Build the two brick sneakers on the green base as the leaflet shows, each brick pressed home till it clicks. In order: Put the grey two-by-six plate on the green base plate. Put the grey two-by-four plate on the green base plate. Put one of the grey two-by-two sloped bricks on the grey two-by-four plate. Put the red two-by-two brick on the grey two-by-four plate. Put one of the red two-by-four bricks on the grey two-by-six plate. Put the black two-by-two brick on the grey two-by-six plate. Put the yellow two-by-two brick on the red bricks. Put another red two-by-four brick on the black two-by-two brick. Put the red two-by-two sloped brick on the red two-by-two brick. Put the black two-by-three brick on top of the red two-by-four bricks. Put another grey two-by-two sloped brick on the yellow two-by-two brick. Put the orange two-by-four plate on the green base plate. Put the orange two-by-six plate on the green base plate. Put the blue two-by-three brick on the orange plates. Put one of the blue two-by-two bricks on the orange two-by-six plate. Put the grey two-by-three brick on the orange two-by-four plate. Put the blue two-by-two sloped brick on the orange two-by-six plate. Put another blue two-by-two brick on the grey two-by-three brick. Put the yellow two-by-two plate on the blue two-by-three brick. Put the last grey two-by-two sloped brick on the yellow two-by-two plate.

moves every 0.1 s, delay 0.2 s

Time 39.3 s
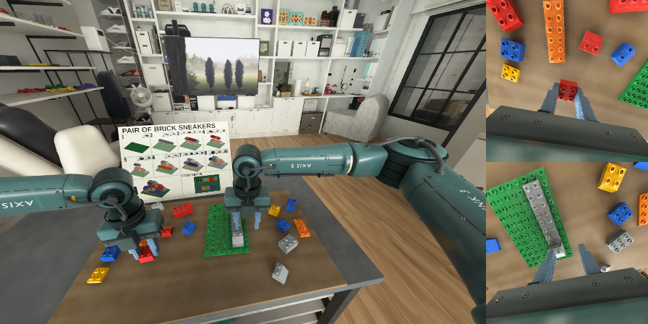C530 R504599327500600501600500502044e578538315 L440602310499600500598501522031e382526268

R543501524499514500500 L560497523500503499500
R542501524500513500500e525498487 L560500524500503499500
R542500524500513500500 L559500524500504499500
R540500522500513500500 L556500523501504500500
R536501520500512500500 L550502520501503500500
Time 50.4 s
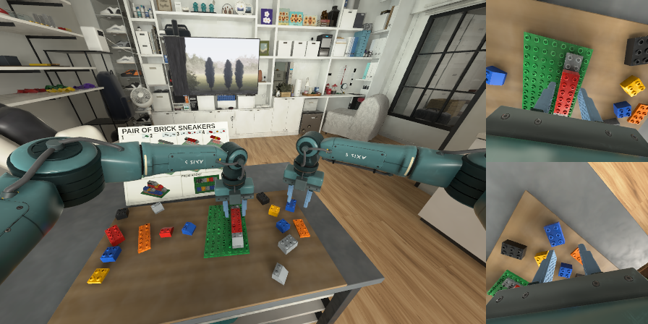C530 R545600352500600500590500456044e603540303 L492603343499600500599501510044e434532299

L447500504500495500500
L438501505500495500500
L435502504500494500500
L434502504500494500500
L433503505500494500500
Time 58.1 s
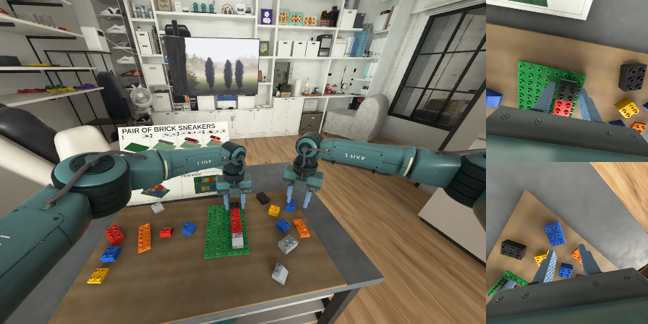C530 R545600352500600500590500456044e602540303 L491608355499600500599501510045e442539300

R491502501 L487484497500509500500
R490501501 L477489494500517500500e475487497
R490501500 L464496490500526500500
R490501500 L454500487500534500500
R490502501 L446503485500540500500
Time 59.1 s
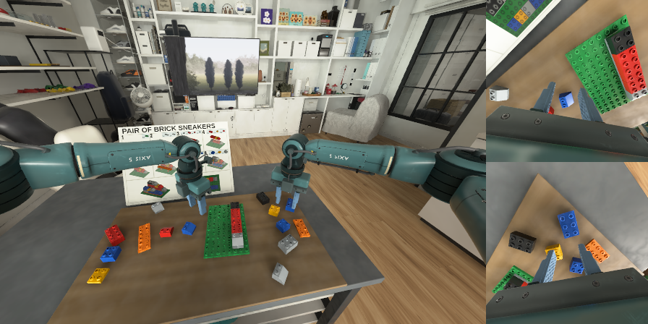C530 R535602352500600500590500456044e596540307 L458601345499600500572501430045e408532291

R490502500 L442503483500544501500e463502469
R490502500 L441503483500545500500e465505467
R491501501 L442504483499544500500e469505466
R493502501 L443503484499543501500
R494502500 L452502486500537501500
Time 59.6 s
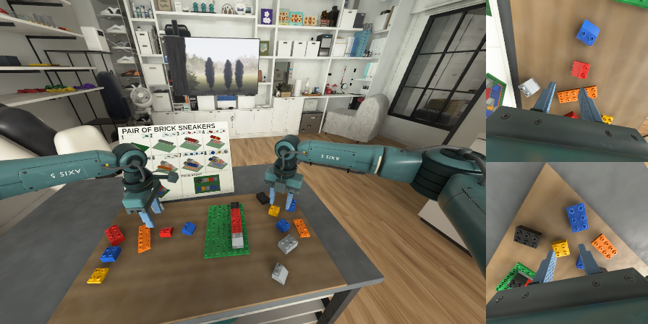C530 R530603352500600500590500456044e592541310 L427603335500600501497501400045e386534274

R495501500 L461503488500531501500
R496501500 L472503492500522501500
L483501496500513500500
L492500498500506500500
R500500500
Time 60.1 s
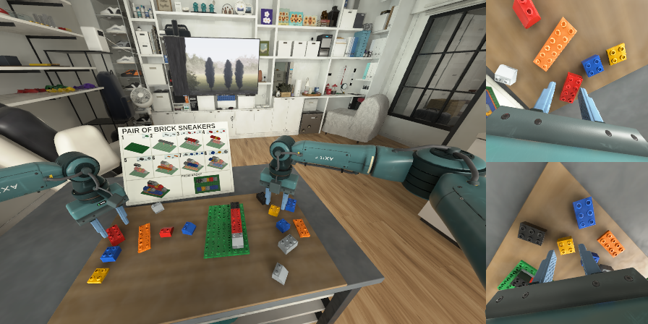C530 R527603352500600500590500456044e590541311 L403604328499600500440500420045e375536260

hold
hold
R500511501501500500500
R500521501
R500521500
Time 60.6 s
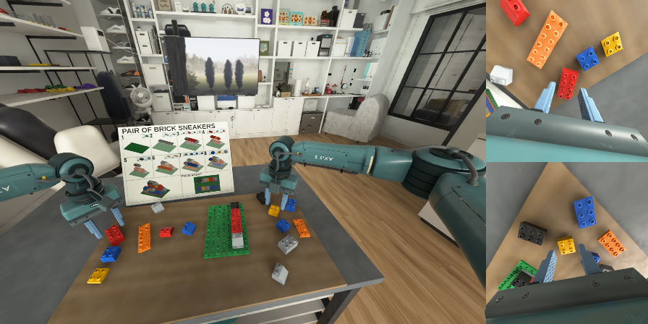C530 R527604353500600500590500456044e589541311 L401604327499600500435500424045e374537258

R500512501500500501460
R500505500500500501460
R500501500500500500460
R500500500500500500467
hold
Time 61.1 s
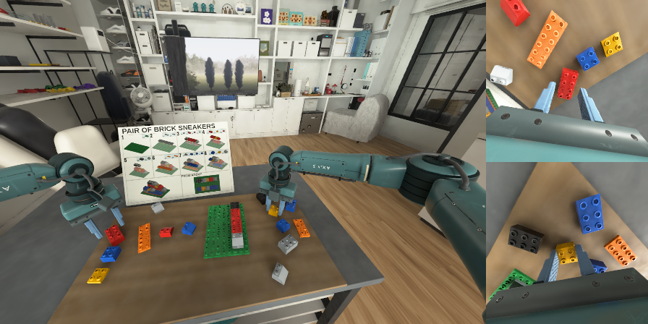C530 R527611353499600501590501456031e589545311 L401604327499600500435500424045e374536258

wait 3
R500499500
R498493499500499500500
R494484498500497500500
R484475493500492500500e491485504
R472470487500486500500
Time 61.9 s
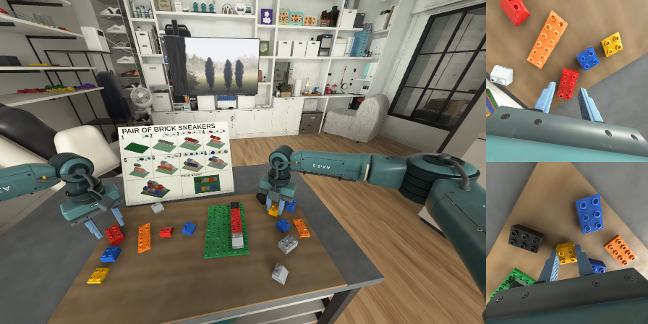C530 R527610352499600500590501456030e589544311 L401604327499600500435500424045e374536258

R458473481500480500500
R449481477500475500500
R447494477500475500500
R452505479500477500500
R466511485500483500500
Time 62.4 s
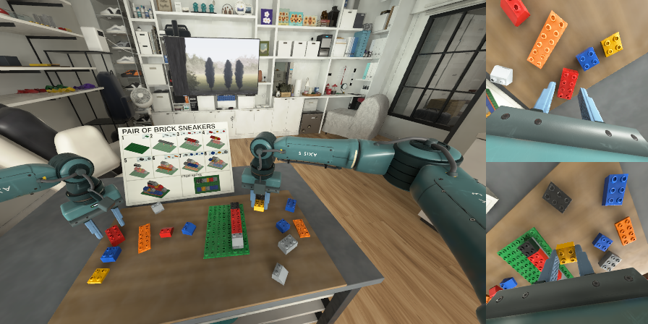C530 R510598345499600500599501484030e579538315 L401604327499600500435500424045e375537259

R480510491500490500500
R491507495500496500500
hold
hold
hold
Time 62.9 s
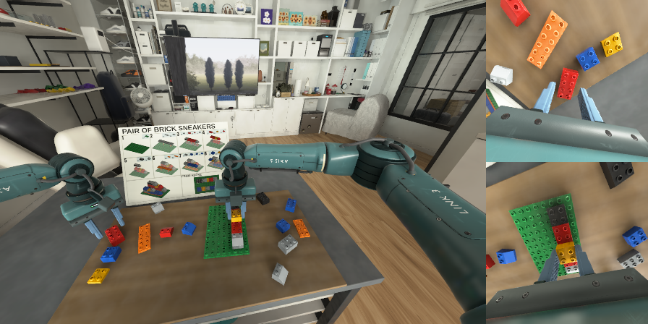C530 R494601337500600500599500511030e566540318 L401604327499600500435500424045e375537259

R500503502
R500507503500499500500
R499506500
R498502497
R500501498
R502502501
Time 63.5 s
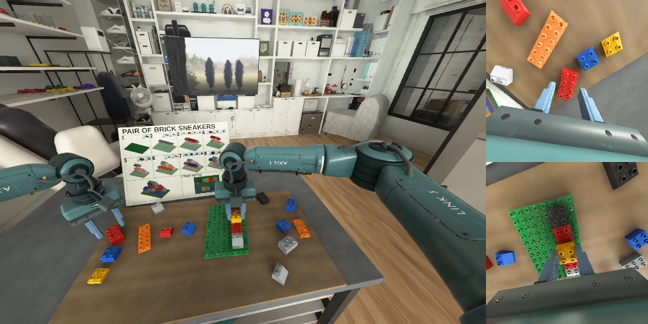C530 R493603338499600500599501512030e566541318 L401604327499600500435500424045e374537259

R502507501
R501512501
R501512500
hold
hold
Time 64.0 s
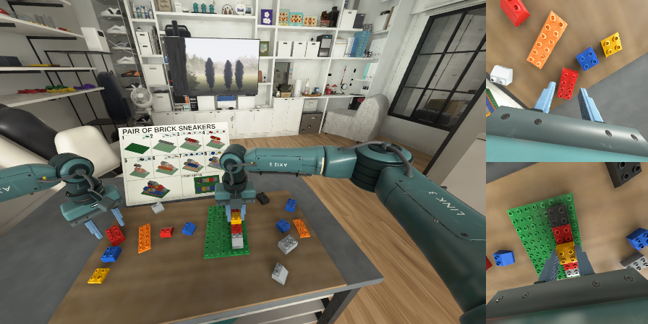C530 R493604338499600500599501512030e566542318 L401604327499600500435500424045e374537259

R501505501500500499514 L499512501
R501500501 L499522501
L499521501
R499497499 L500511501500501500460
L500505500500501500460
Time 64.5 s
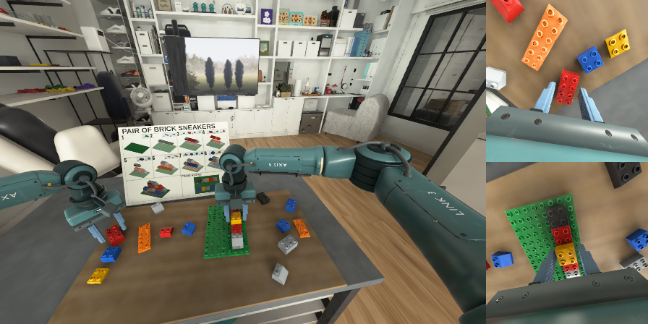C530 R494604337500600500599500512044e566541317 L401610327499600500435499424045e375538259

R500499500 L500502500500500500460
hold
hold
R500496500
R500492500
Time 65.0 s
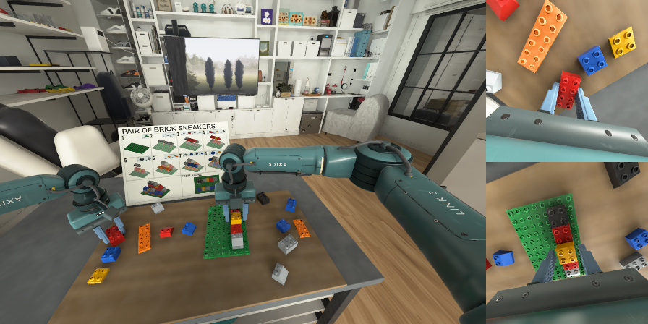C530 R494603337500600500599500512044e566541318 L401612327499600500435499424031e375539260

R500486501
R502483502 L501498500
R507485504500499501500 L506490501500501500500
R513490507500497501500 L513480504500503500500
R520495511500496500500 L525468507500506500500
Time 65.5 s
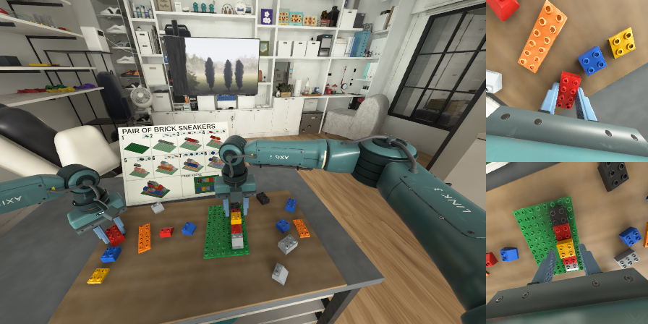C530 R494597338500600501599500512044e567539318 L401612327499600500435499424031e375539260

R526499515500495500500 L537460509500509500500e513480517
R534501519500493500500 L550464512500512500500
R539503522500492500500e525499493 L559473514499514500500
R541504524500491500500 L562486516499515500500
R542504524500491500500 L562496516500515500500
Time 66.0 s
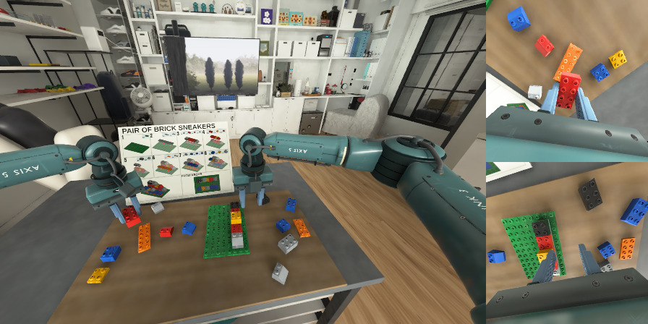C530 R508595346499600501598501522044e576538316 L420594332499600500424499435031e380532267

R543505524500491500500 L563500516500515500500
R542505523500491500500 L564500516501515499500
R539505522500492500500 L563501515501515499500e544500529
R535504520500493500500 L562501515500515500500e550499527
R529504517500494500500 L562500516500514500500e554500524
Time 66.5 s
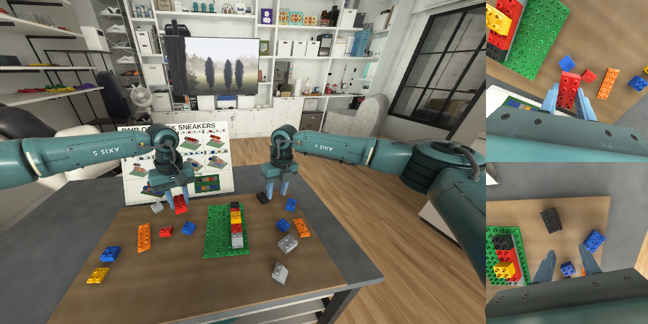C530 R530597359499600500593501538044e588539311 L454592341499600500409499459031e400530286

R523505513500495500500 L560500515500514499500
R515504509 L553500513501513499500
R509502505501498500500 L543502511501510500500
R504500502 L529509508501507500500
L518517505500504500500
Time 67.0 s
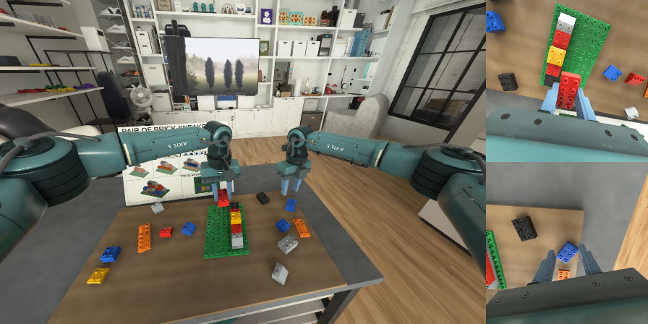C530 R542600366499600500589501546044e592541309 L485592349499600500401499483031e428531298

L508521503
L502521501
L499513500
hold
hold
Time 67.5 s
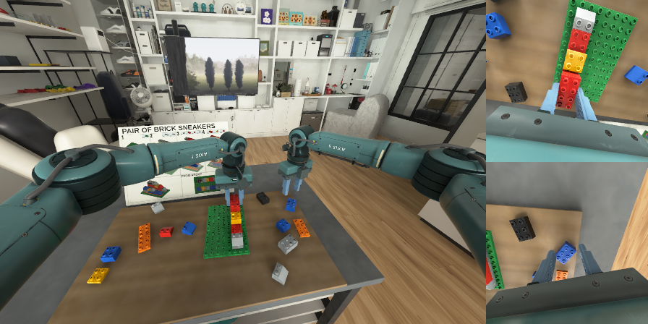C530 R543600367499600501589501546044e593541309 L492601351499600500401499488031e438537300

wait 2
L501504497500501500500
L502507494500502500500
L503505496
L503501499
L500500500
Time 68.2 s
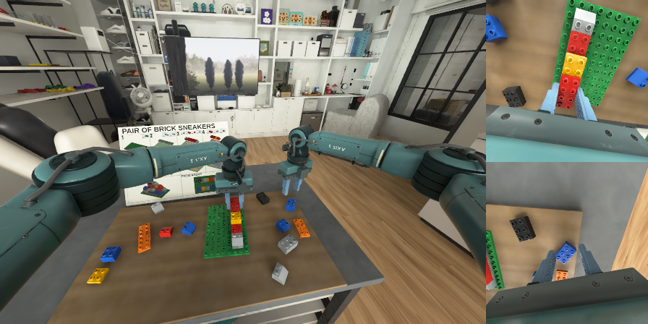C530 R543600367499600501589501546044e593541309 L492603350499600500401499490031e438538300

L496500500
L496504500
L500509501
L501513501
L500517501
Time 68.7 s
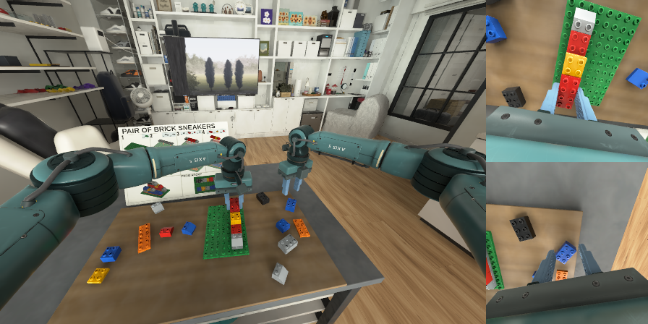C530 R543600367499600501589501546044e593541309 L492603350499600500401499490031e437538300

hold
hold
hold
L500507501500500500513
L501501501
L502499501
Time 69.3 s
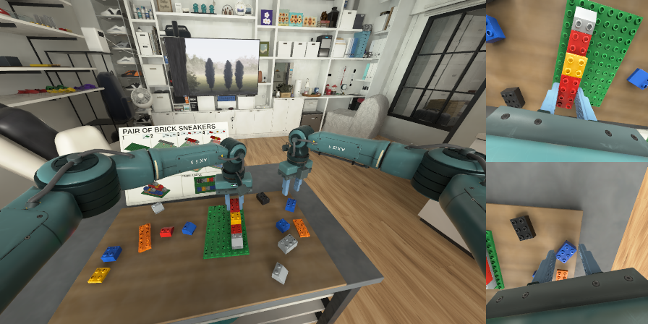C530 R543600367499600501589501546044e593541310 L492604351499600500401499490031e438539301

L501494500
L500488500
L499481500
L493476498
L485477495
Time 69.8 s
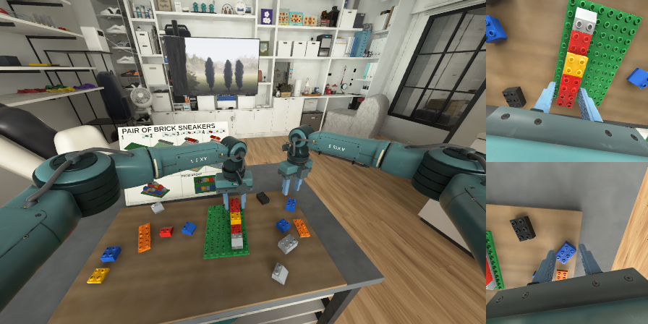C530 R543600367499600501589501546044e593541309 L492602350499600500401499490044e438538300

L472486491
L459497486
L447506483
L441510481e444498480
L439514480
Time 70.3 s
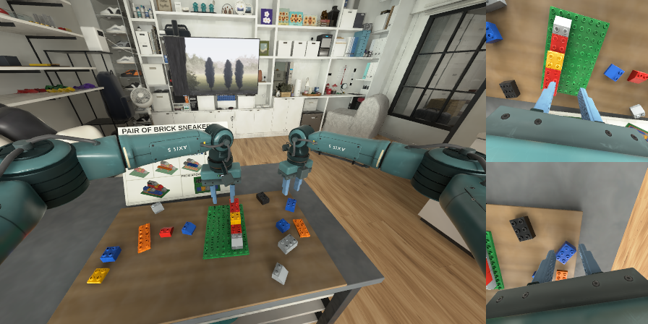C530 R543600367499600501589501546044e593541309 L480594346499600500401499490044e424532297

L440515480
L445516481500501500500
L453515484
L467511489
L480507493
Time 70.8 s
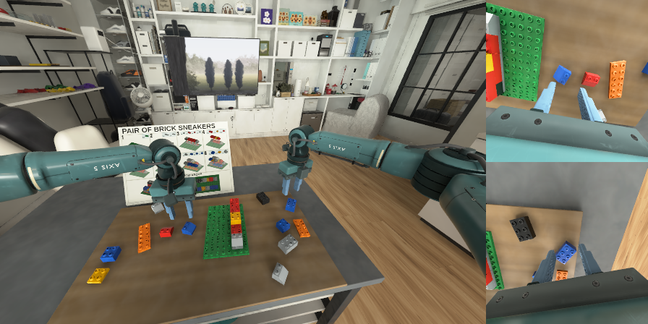C530 R543600367499600501589501546044e593541309 L449601335499600500400500490044e396534284

L491504497
hold
hold
hold
L500511500
